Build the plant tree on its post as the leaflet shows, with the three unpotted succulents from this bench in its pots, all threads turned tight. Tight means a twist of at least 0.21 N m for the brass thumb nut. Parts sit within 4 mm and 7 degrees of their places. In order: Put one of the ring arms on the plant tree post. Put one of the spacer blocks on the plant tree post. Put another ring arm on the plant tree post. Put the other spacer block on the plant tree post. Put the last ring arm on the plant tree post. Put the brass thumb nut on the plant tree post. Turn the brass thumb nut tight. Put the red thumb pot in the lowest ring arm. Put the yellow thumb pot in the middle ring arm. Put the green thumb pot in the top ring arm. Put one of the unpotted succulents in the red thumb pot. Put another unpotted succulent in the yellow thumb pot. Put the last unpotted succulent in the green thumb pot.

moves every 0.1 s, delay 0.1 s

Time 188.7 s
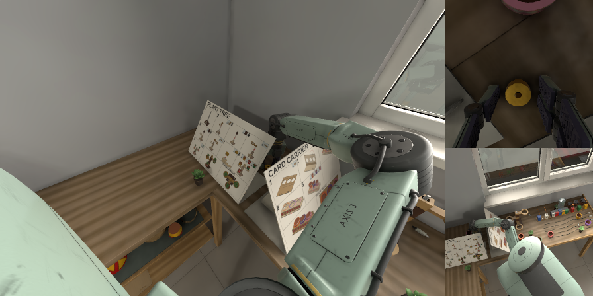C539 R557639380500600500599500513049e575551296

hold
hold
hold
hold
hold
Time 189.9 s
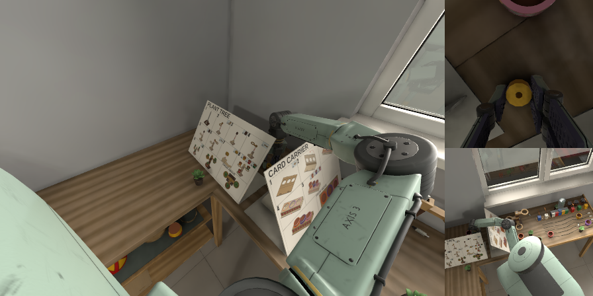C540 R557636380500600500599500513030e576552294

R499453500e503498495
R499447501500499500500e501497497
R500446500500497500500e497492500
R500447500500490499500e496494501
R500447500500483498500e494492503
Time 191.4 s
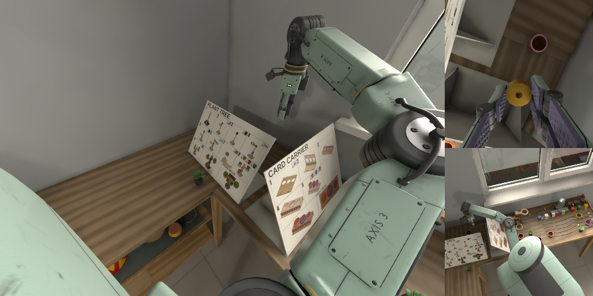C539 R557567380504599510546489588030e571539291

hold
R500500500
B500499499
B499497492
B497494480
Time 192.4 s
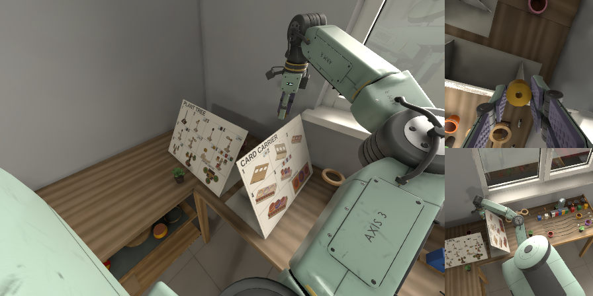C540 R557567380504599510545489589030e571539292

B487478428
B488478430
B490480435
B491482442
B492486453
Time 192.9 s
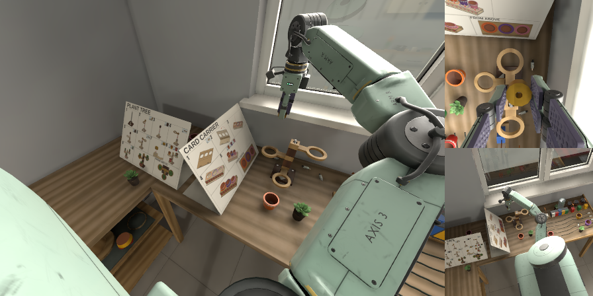C539 R557567380504599510545489589030e571539292

B494489464
B497493479
hold
hold
hold
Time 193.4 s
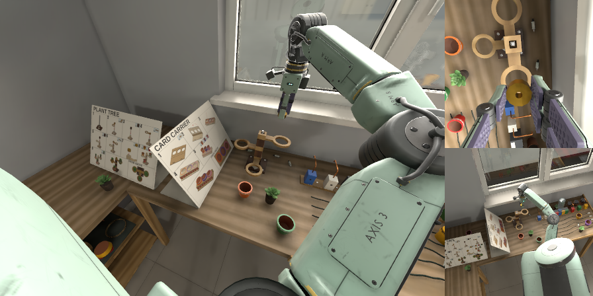C539 R557567380503599510545489589030e571539292

hold
hold
R497504502499497500500
R492510504498492500500
R486519507497486501500
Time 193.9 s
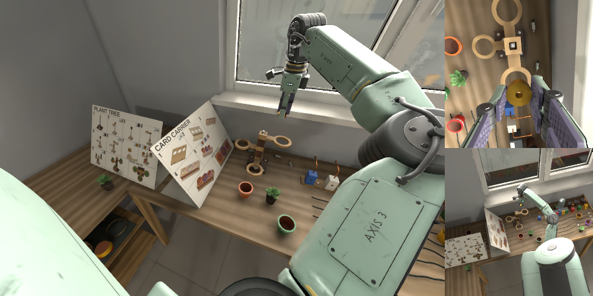C539 R557567381504599510543490589030e571539292

R481525509496481501500
R479528510495478501500
R480527510495478501500
R485522508496483500500
R490514505498490500500
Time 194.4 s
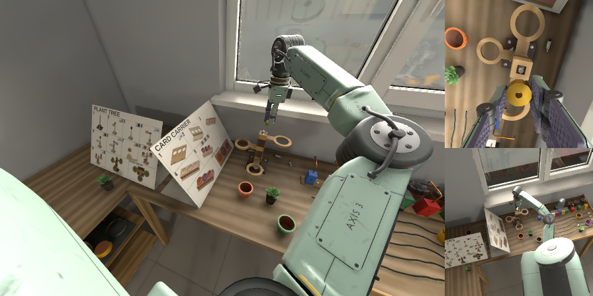C539 R548580385500600502511498599030e568547300

R495506502499495500500
hold
hold
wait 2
R499499501
hold
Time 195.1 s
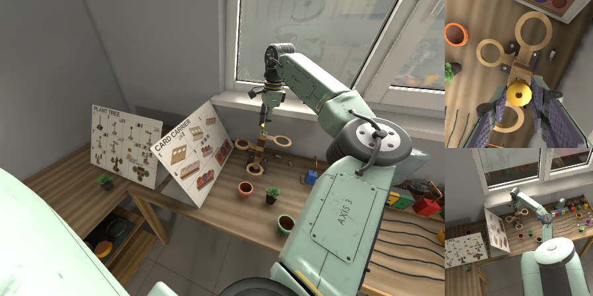C539 R545584386500600500501500600030e567549303

hold
hold
R500502500
R500504500
R500506500
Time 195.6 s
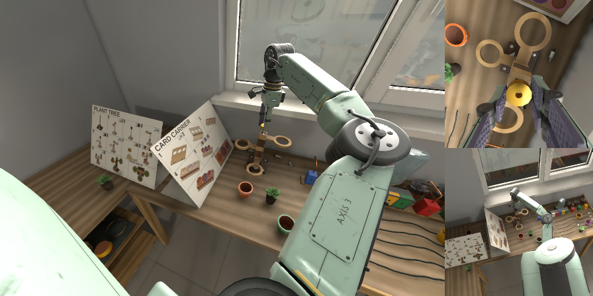C539 R545584387500600500501500600030e567549303

R500506499
R500507499
R500506500
R500506500
R500506500
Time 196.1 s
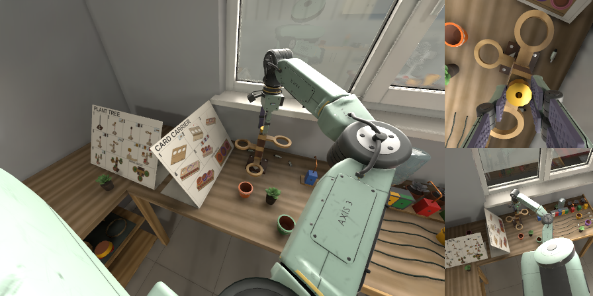C540 R545588386500600500501500600030e568550303

R500505500
hold
R500501500
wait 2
R500501500500522500500
R500501500500545500500
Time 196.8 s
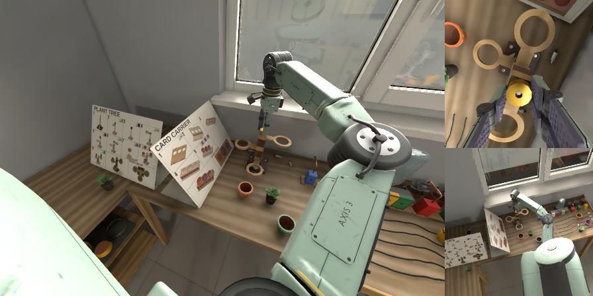C539 R545589387500600500504500600030e568551303

R500501500500555500500
R500501500500555500500
R500501500500555500500
R500501500500554500500
R500501500500556500500
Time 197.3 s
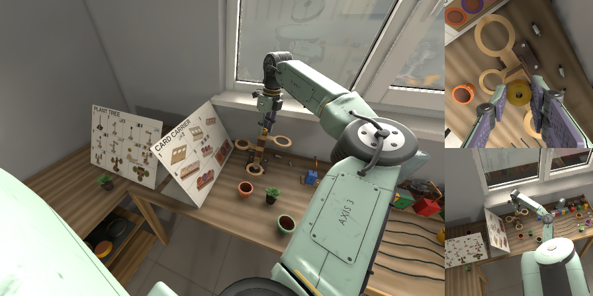C539 R545589386500600500586500552030e568548302

R500501500500556499500
R500501500500555499500
R500501500500554500500
R500502500500554500500e500499500
R500502500500555499500
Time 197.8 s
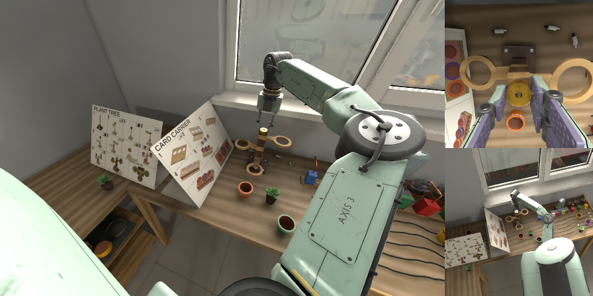C539 R544589386500600500589500454030e567544300

R500501500500555500500
R501502500500555500500e501503501
R501502500500555500500
R501501500500555500500e500500500
R501502500500556500500e502504502
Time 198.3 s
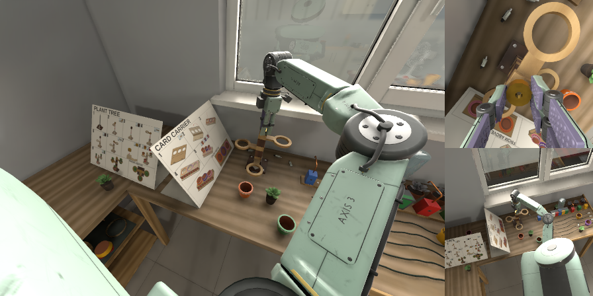C539 R544589386500600500508500400030e566543300

R501502500500555500500
R501502500500555500500
R501502500500552500500
R501501500500533500500
R501501500500512500500
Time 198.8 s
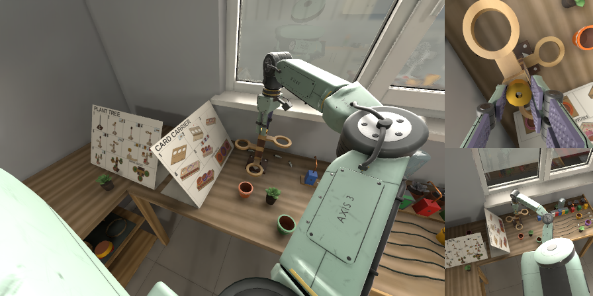C539 R544590387500600500423501436030e566542300

hold
hold
R501502500500500500512
hold
hold
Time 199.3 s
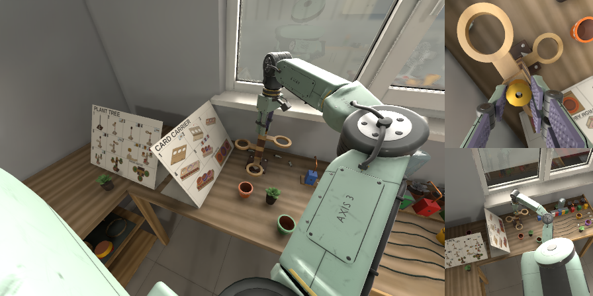C539 R545590387500600500420500440032e566542300

hold
R499499500500495500500
R499499500500475500500
R500500500500453500500
R500500500500442500500
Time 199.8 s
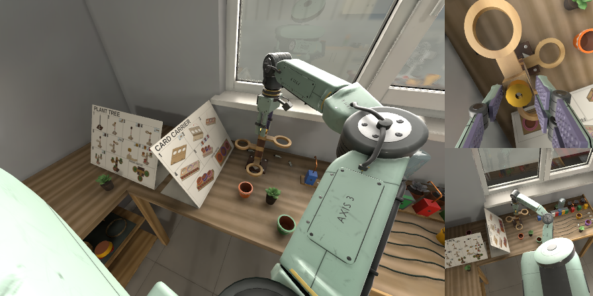C539 R544590386500600500437500422043e566542300

R500500500500441500500
R500500500500440500500
R500500500500440500500
R500500500500440500500
R500500500500441500500
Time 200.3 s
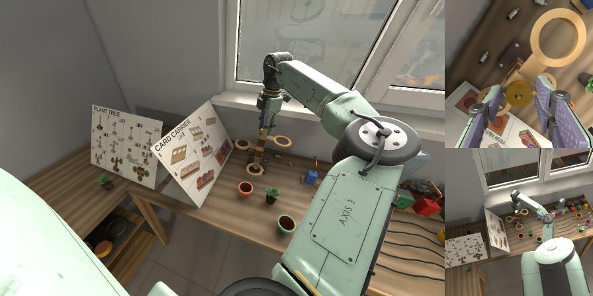C539 R545590386500600500541500409043e568547301

R500500500500439499500
R500500500500441499500
R499500500500439500500
R500500500500439500500
R500500500499440500500
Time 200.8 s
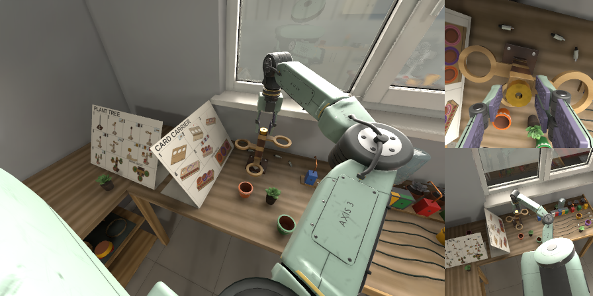C539 R544590386500600500600500496043e569551302

R500500500499440500500
R500499500500441500500
R500500500500441500500
R500500500500439500500
R500500500500440500500
